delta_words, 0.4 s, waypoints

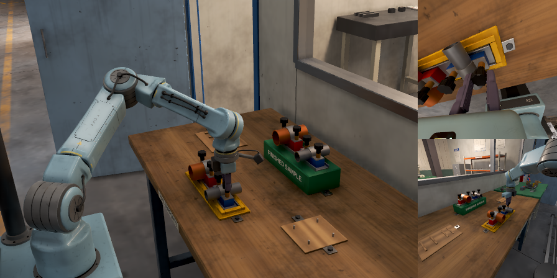R 17 687 1192, 0 100 0, 21 0 -98, 24. Base. Camera 774, -2 41 91, 100 6 0

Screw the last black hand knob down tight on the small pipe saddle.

R left 5 up 2 cw 24 close 10
